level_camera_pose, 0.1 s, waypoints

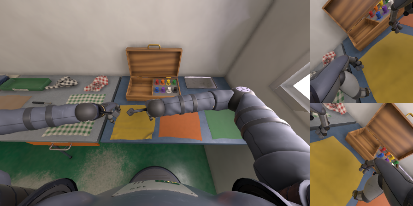R -30 518 330, 0 100 0, -19 0 98, 58, tips 15 10 124, 24 83 125, 7 83 125, -10 40 66, -21 39 59. L -229 520 315, 0 100 0, -12 0 -99, 57, tips 15 -10 124, 24 -82 125, 6 -83 125, -10 -40 66, -21 -40 59. Base. Head 0 52. Camera 591, 0 78 62, 100 0 0
R493629332500600500481500598058t500500500i500500500m500500500r500500500l500500500 L443630329500600500488500401057t500500500i500500500m500500500r500500500l500500500 B500500500 E500500

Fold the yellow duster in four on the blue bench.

R493630332500600500480500598058i500501500l499500500 L443630329500600500487500401057m500499500l499500500 B499500500 E498499
